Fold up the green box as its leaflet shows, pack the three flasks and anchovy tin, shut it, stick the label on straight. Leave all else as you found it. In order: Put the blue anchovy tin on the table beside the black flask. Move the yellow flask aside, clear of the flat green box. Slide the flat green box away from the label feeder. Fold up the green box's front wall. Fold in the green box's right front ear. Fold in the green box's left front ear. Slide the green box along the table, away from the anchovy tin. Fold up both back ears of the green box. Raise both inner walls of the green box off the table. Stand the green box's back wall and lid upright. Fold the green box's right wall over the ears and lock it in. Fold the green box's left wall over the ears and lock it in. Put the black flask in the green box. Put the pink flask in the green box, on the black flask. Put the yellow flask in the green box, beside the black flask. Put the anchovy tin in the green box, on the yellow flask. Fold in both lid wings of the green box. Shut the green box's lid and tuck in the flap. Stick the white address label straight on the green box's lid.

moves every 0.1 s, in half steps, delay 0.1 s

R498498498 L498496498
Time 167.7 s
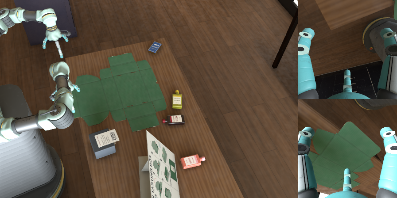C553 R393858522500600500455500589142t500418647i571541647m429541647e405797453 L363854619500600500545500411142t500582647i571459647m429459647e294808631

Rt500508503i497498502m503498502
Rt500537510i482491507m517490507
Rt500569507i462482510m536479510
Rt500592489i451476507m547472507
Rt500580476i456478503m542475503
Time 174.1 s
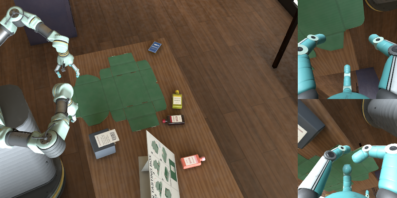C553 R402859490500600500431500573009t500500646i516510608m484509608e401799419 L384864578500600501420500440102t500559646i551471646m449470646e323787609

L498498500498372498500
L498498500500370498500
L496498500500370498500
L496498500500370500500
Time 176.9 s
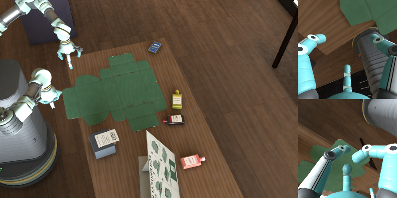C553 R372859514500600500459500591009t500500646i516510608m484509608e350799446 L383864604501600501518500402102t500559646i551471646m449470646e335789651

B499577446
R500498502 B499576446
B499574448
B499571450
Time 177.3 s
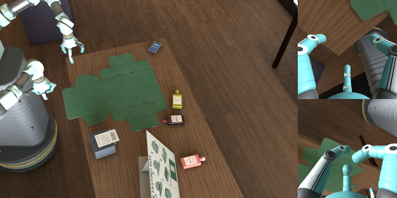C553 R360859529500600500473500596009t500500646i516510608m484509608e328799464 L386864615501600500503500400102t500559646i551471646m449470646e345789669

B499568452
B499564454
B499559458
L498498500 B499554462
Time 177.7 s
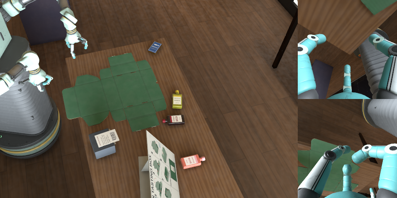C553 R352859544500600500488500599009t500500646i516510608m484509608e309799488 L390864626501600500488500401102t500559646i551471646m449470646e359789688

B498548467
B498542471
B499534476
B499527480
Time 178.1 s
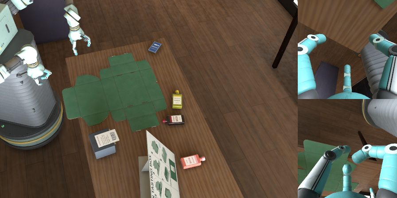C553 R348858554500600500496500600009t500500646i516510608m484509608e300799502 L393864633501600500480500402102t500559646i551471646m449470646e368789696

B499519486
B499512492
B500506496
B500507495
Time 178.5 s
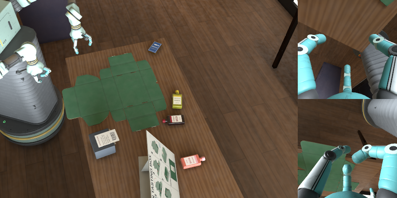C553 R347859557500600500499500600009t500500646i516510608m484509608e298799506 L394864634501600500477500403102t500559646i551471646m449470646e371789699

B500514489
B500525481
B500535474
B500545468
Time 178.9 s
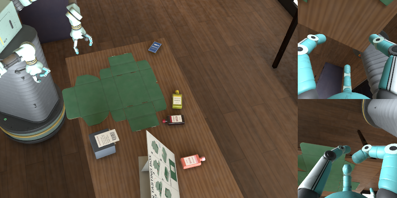C553 R346859559501600501503499600009t500500646i516510608m484509608e295799510 L395864634501600501473501404102t500559646i551471646m449470646e374789701

B500553462
B501559456
B502564452
B502569449
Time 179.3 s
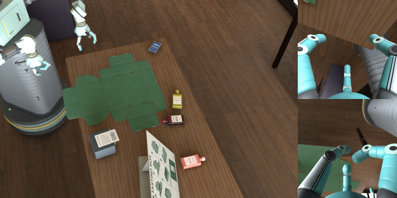C553 R343859574501600500516500599009t500500646i516510608m484509608e286798532 L402864642501600500461500408102t500559646i551471646m449470646e390789710

B502572447
B502573445
B502574445
B502573446
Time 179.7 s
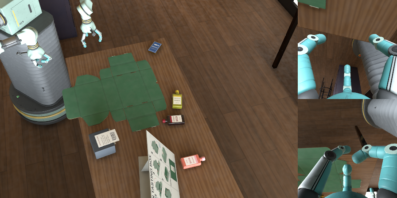C553 R342859588500600500529500596009t500500646i516510608m484509608e281799551 L410864648501600500449500414102t500559646i551471646m449470646e404789716

B502570448
B502565451
B501560456
B501554461
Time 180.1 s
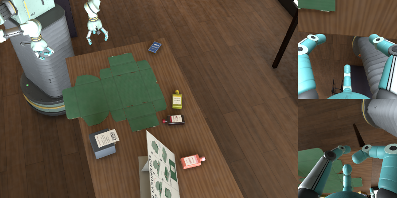C553 R344859604500600500543500591009t500500646i516510608m484509608e277799577 L419864653501600500437500422102t500559646i551471646m449470646e424789721

B501546466
B501537472
B500528479
B500518486
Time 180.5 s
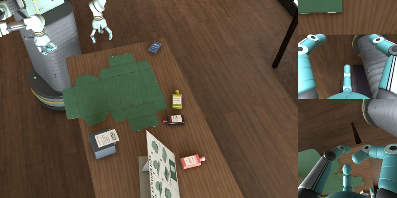C553 R346859614500600500551500586009t500500646i516510608m484509608e277799594 L426864656500600500430500428102t500559646i551471646m449470646e437789723

B500508493
B499504497
B499506496
B498511492
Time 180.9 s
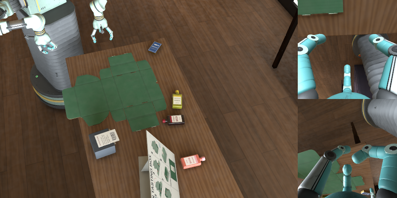C553 R345859615501600500552500585009t500500646i516510608m484509608e277799598 L426864655501600500429501430102t500559646i551471646m449470646e441789723

B497516488
B496522484
B496527481
B495532477
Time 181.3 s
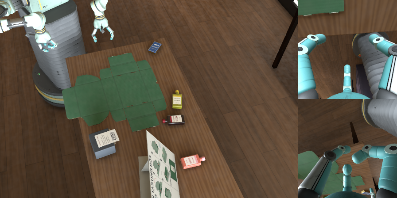C553 R346859620501600500555500583009t500500646i516510608m484509608e277798604 L428864657501600500426500432102t500559646i551471646m449470646e444789724

B495536474
B494541470
B494545467
B493550464
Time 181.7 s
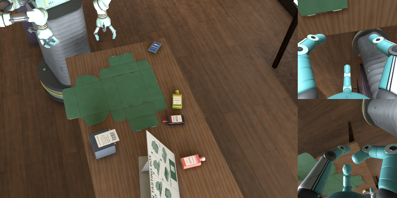C553 R347859631501600500563500578009t500500646i516510608m484509608e278798623 L433864661501600500421501439102t500559646i551471646m449470646e456789726

B493553461
B492557459
B492561456
B492564454
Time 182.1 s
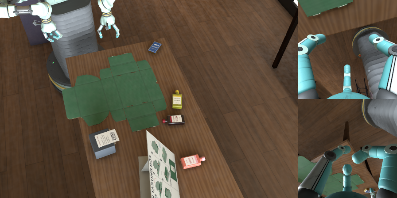C553 R351859645501600500571500570009t500500646i516510608m484509608e281799646 L439864665501600500414501449102t500559646i551471646m449470646e470789727

B492567451
B491569449
B491572447
B491574446
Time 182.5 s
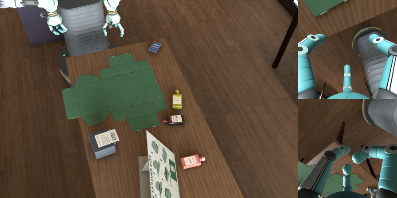C553 R358859662501600500581500559009t500500646i516510608m484509608e288799673 L448864669501600500408500462102t500559646i551471646m449470646e487789726

B491576445
B491577444
B491579443
B491580443
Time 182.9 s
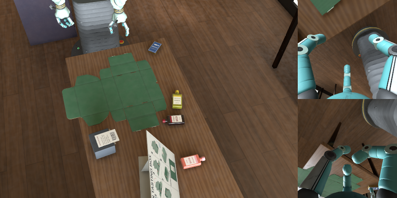C553 R367859677501600500588500547009t500500646i516510608m484509608e298799694 L457864672501600499403500475102t500559646i551471646m449470646e501789723

B490580442
B490579442
B490579442
B491579443
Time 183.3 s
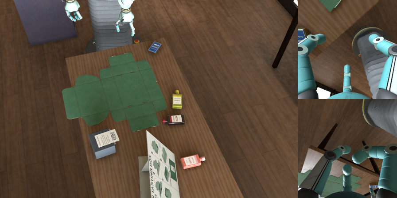C553 R382859696500600500595500530009t500500646i516510608m484509608e319799728 L470864674500600499400500493102t500559646i551471646m449470646e525789715

B491578444
B491577444
B491575445
B491573447
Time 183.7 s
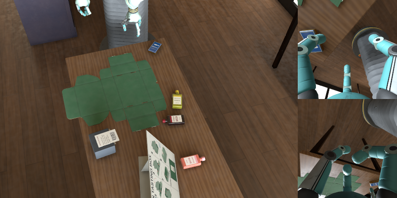C553 R396859707500600500599500517009t500500646i516510608m484509608e335799745 L479864673500600499400500507102t500559646i551471646m449470646e537789708

B491571449
B492568450
B492566452
B492562455
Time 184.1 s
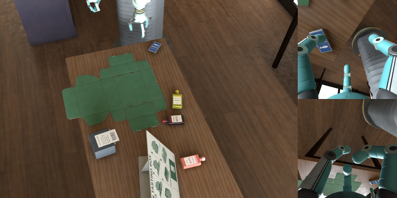C553 R413859718500600499600500501009t500500646i516510608m484509608e362799768 L490864671500600499403500523102t500559646i551471646m449470646e555789694

B492559457
B493555459
B493552462
B493548466
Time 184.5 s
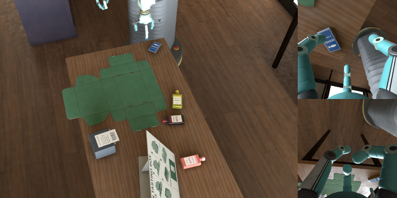C553 R425859724500600500600500490009t500500646i516510608m484509608e377799777 L497864669500600499406500533102t500559646i551471646m449470646e562789686

B494543469
B495539472
B495534475
B495529478
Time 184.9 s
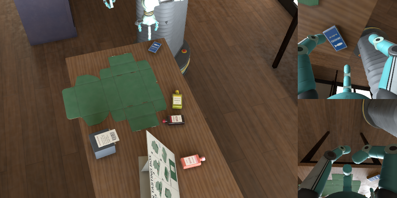C553 R436859727500600500598500482009t500500646i516510608m484509608e394799785 L502864666500600499409500541102t500559646i551471646m449470646e569789678

B496524482
B497519486
B498514490
B498509493
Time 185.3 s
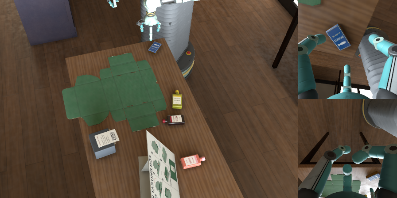C553 R442859729500600500597500477009t500500646i516510608m484509608e404799789 L505864665500600499411500546102t500559646i551471646m449470646e574789672

B499505497
hold
hold
hold
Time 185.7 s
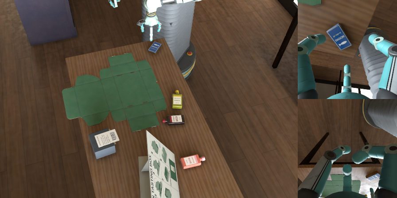C553 R443859729500600500597500476009t500500646i516510608m484509608e406799790 L506864665500600499411500546102t500559646i551471646m449470646e574789671

hold
hold
L523532492
L541566483
L558598474502498500500
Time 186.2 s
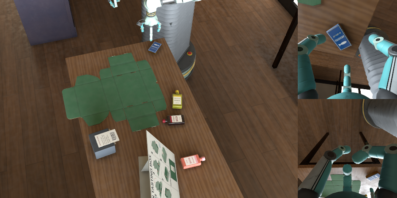C553 R442859729500600500597500476009t500500646i516510608m484509608e406799790 L506864664500600499411500546102t500559646i551471646m449470646e574789671

L560606472
L548600477
L533590486
L518574495
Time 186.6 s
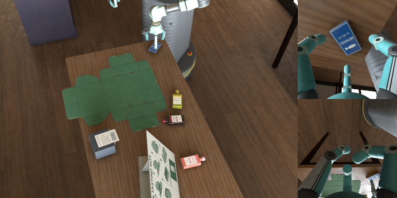C553 R442859729500600500597500476009t500500646i516510608m484509608e406799790 L514880660500600500411500546102t500559646i551471646m449470646e581798667

L510558499
L504536500
hold
hold
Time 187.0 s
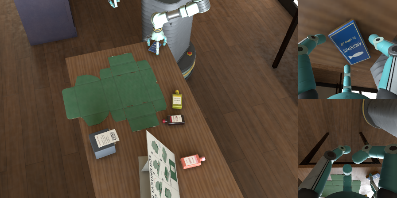C553 R442859729500600500597500476009t500500646i516510608m484509608e406799790 L516891659500600500411500546102t500559646i551471646m449470646e582805666

L502498502
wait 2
Lt500491500i492504500m507505500
Lt500488500i489506500m510506500
Lt500489500i489506500m510506500
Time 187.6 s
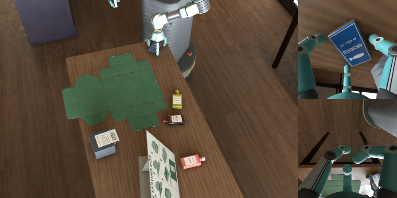C553 R442859729500600500597500476009t500500646i516510608m484509608e406799790 L516892659500600500411500546099t500557646i550471646m450471647e582805666

Lt500494500i490506500m511506500
Lt500505500i498501500m502501500
Lt500497499i489507498m511507498
Lt500486498i480512495m519512495
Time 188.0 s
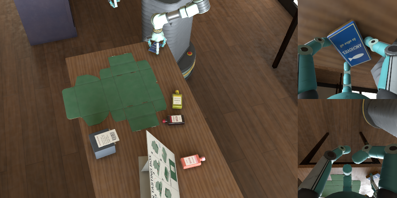C553 R442859729500600500597500476009t500500646i516510608m484509608e406799790 L516891659500600500411500546077t500549647i539477646m461477647e582805666

Lt500475495i471518490m529517490
Lt500475495i478515492m522515492
Lt500470493i484517493m517516493
Lt500475496i496515498m503514498
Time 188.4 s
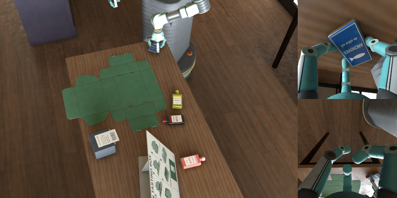C553 R442859729500600500597500476009t500500646i516510608m484509608e406799790 L516891659500600500411500546054t500549646i521481643m479481643e582805666

Lt500480497i503513500m496512500
Lt500484498i508512501m491511501
Lt500487499i509508501m491508502
R498498496 L502494502t500490499i510505501m490504502
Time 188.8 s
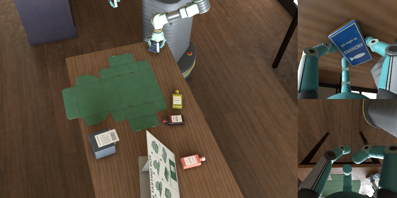C553 R442859729500600500597500476009t500500646i516510608m484509608e406799790 L516891659500600500411500546055t500550647i522481644m478481644e582805666

R487504465494506502500 L502476502t500490499i508504501
R473512428490510505500 L502452502t500487499i504507500m495507500
R464518397485516507500 L500428500t500480497i498511498m502512498
R458520385483516509500 L500412502t500475495i491516495m509516495
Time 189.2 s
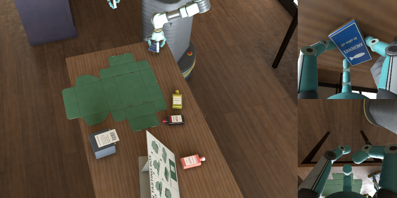C553 R441859725500600498597500474009t500500646i516510608m484509608e406799788 L516889659500600500411500546064t500550647i529481646m471481646e582804666

R457522380481518507500 L500404502
R455522380481518509500 L502402502t500479496i493516496m507515495
R455522380481518509500 L502426502t500480497i496515497m504514497
R457522380481518509500 L502456502t500481497i497514497m503514497
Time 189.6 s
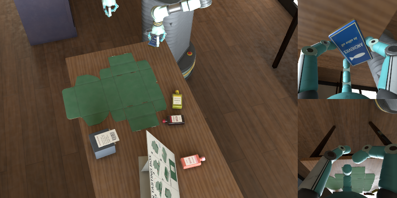C553 R434863706495599489594501465009t500500646i516510608m484509608e409802777 L516875659500600500411500546061t500550647i527482645m472482646e584796668

R457520378481518509500 L502482502m502513498
R457522378481518509500 Lt500479496i496514497m503514497
R455522378481518509500 Lt500478496i495515496m504515496
R458520387481516509500 Lt500477496
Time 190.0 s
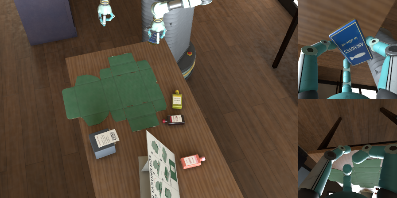C553 R426867687490598481590501456009t500500646i516510608m484509608e413806766 L516870659500600500411500546062t500551647i528482646m472482646e584793669

R470514418486512505500
R483506455 Li495516496m505515496
hold
hold
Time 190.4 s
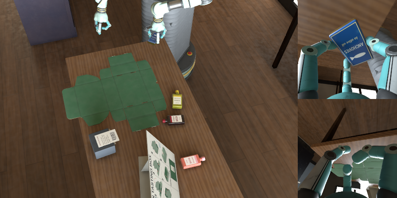C553 R421870671485596475586500449009t500500646i516510608m484509608e418811757 L516870659500600500411500546062t500551647i528483645m472483646e584793669

hold
hold
B500501499
B500505497
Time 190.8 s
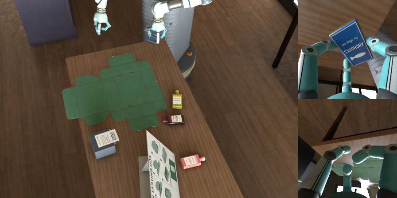C553 R420870671485595474586500449009t500500646i516510608m484509608e418811756 L516870659500600500411500546062t500551647i528483645m472483645e584793669

B500512494
B500519490
B500525487
B500531483
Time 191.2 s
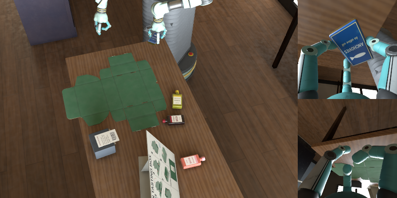C553 R421870671485595474585499448009t500500646i516510608m484509608e421811756 L517870658500600500412500547062t500551647i528483645m472483645e586793666

B501537480
B501543477
B501548474
B501553471
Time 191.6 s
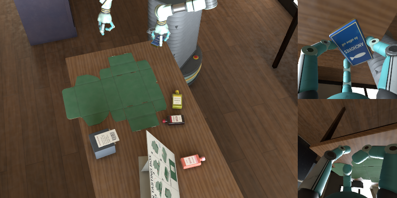C553 R429870670483595475582500443009t500500646i516510608m484509608e436811755 L523870651500600500415500553062t500551647i528483645m472483645e593793653

B501558469
B501562467
B502566464
B502569462
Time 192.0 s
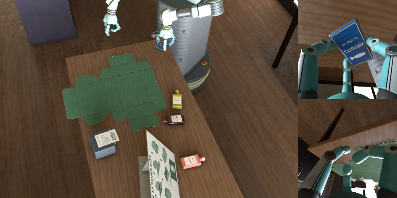C553 R437870668481595476577500436009t500500646i516510608m484509608e449811753 L530870642500600500419500559062t500551647i528483645m472483645e599793640

B502572461
B502574460
B503576459
B503578458
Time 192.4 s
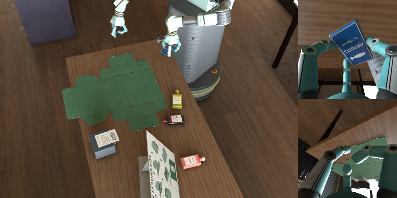C553 R450870664478595479569500427009t500500646i516510608m484509608e475811745 L539870626500600500427500569062t500551647i528483645m472483645e607793613

B503579457
B503579457
B503578457
B502577458
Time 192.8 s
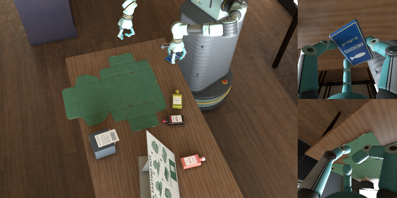C553 R462870658476595482559500419009t500500646i516510608m484509608e496811736 L546870610500600500436500577062t500551647i528483645m472483645e612793589

B502576459
B502574460
B503572461
B502569463
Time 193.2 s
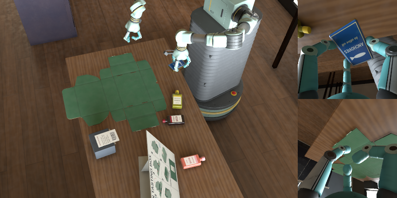C553 R471870652474595485551500414009t500500646i516510608m484509608e511811728 L550870596500600500444500583062t500551647i528483645m472483645e613793571

B502565465
B501561467
B501557469
B501552471
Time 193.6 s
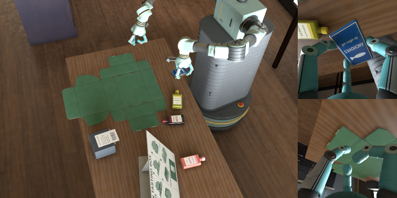C553 R480870645473595487542500409009t500500646i516510608m484509608e527811717 L552870581500600500453500588062t500551647i528483645m472483645e613793550

B501547474
B501542477
B501536481
B501530484
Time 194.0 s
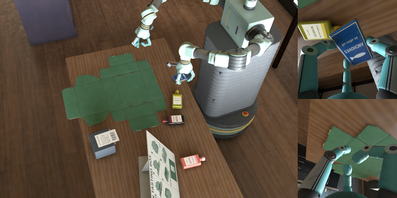C553 R486870640472595489535500406009t500500646i516510608m484509608e538811708 L553870570500600500460500592062t500551647i528483645m472483645e612793535

B500524487
B500518490
B500511494
hold
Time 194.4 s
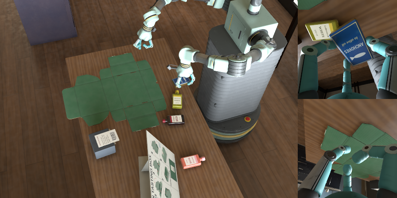C553 R489870637471595491531500405009t500500646i516510608m484509608e544811702 L553870564500600500464500593062t500551647i528483645m472483645e610793527

hold
hold
L517500463500502500500
L532504420
